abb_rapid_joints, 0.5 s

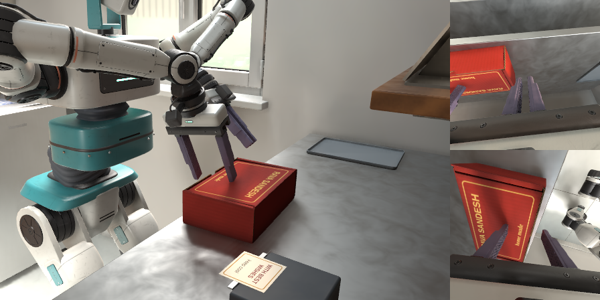R joints 115 40 -112 109 -70 57 -32, 456 -78 82, 11 35 -93, -99 -5 -14, 78. L joints 132 23 -123 138 -119 72 123, 449 110 111, 72 4 -69, -6 100 -1, 14. Torso joints 300. Base. Camera 880 -791 404, -46 83 -30, 87 49 3
T_ROB_R: MoveAbsJ [115.2,39.8,-112.3,108.9,-69.8,57.4,-32.1], vmax, fine, tool0;
T_ROB_R: g_MoveTo 78.3;
T_ROB_L: MoveAbsJ [131.5,23.2,-123.4,137.7,-118.8,72.5,123.3], vmax, fine, tool0;
T_ROB_L: g_MoveTo 13.5;
Set_torso [300.3];
Set_base [0.0,0.0,0.0];

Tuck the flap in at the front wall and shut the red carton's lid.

T_ROB_R: MoveAbsJ [115.7,39.6,-111.7,108.0,-68.0,59.4,-32.9], vmax, fine, tool0;
T_ROB_R: g_MoveTo 78.1;
T_ROB_L: MoveAbsJ [134.0,28.0,-125.6,134.9,-116.2,64.1,108.3], vmax, fine, tool0;
T_ROB_L: g_MoveTo 10.5;
